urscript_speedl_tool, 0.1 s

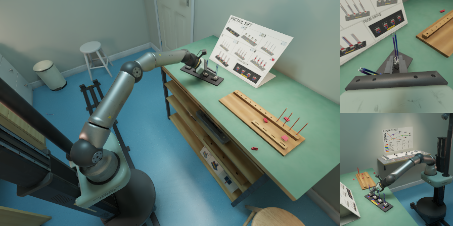R 227 639 830, 82 56 -8, -9 0 -100, 12. Base. Camera 697, -6 77 64, 100 8 0

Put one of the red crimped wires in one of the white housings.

speedl(in_tool([-0.025, 0.047, -0.089, 0.00, 0.00, 0.00]), a=5)
rq_move(226)
set_base([0.000, 0.000, 0.00])
